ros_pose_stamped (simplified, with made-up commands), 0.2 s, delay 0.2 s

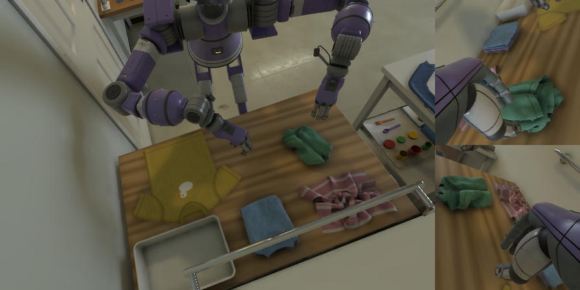R 520 15 120, 7 12 -99, 50 86 13, 24, tips 15 28 124, 21 66 126, 4 66 125, -12 67 122. L 438 316 140, -1 0 -100, -84 54 1, 29, tips 15 -25 125, 21 -69 125, 4 -69 125, -13 -70 122. Base. Camera 941 -36 872, -50 -3 -86, 13 98 -11
right_pose: {position: {x: 0.5197, y: 0.0154, z: 0.1202}, orientation: {x: 0.260, y: 0.963, z: 0.065, w: 0.016}}
right_gripper: {position: 0.0236}
right_thumb: {thumb_x: 0.0146, thumb_y: 0.0277, thumb_z: 0.1245}
right_index: {index_x: 0.0213, index_y: 0.0663, index_z: 0.1255}
right_middle: {middle_x: 0.0040, middle_y: 0.0663, middle_z: 0.1253}
right_ring: {ring_x: -0.0124, ring_y: 0.0668, ring_z: 0.1217}
left_pose: {position: {x: 0.4381, y: 0.3158, z: 0.1399}, orientation: {x: 0.482, y: -0.876, z: -0.002, w: 0.003}}
left_gripper: {position: 0.0293}
left_thumb: {thumb_x: 0.0147, thumb_y: -0.0248, thumb_z: 0.1245}
left_index: {index_x: 0.0211, index_y: -0.0689, index_z: 0.1254}
left_middle: {middle_x: 0.0039, middle_y: -0.0693, middle_z: 0.1252}
left_ring: {ring_x: -0.0127, ring_y: -0.0699, ring_z: 0.1220}
base: {forward: 0.0000, left: 0.0000, turn_left: 0.000}

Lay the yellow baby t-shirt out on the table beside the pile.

right_pose: {position: {x: 0.5164, y: 0.0149, z: 0.1223}, orientation: {x: 0.260, y: 0.963, z: 0.066, w: 0.019}}
right_gripper: {position: 0.0237}
right_thumb: {thumb_x: 0.0147, thumb_y: 0.0276, thumb_z: 0.1245}
right_middle: {middle_x: 0.0041, middle_y: 0.0664, middle_z: 0.1252}
left_pose: {position: {x: 0.4347, y: 0.3154, z: 0.1419}, orientation: {x: 0.482, y: -0.876, z: -0.001, w: 0.001}}
left_gripper: {position: 0.0294}
left_thumb: {thumb_x: 0.0148, thumb_y: -0.0249, thumb_z: 0.1246}
left_index: {index_x: 0.0210, index_y: -0.0690, index_z: 0.1254}
left_middle: {middle_x: 0.0039, middle_y: -0.0689, middle_z: 0.1252}
left_ring: {ring_x: -0.0126, ring_y: -0.0700, ring_z: 0.1219}
base: {forward: -0.0866, left: 0.0056, turn_left: -0.064}
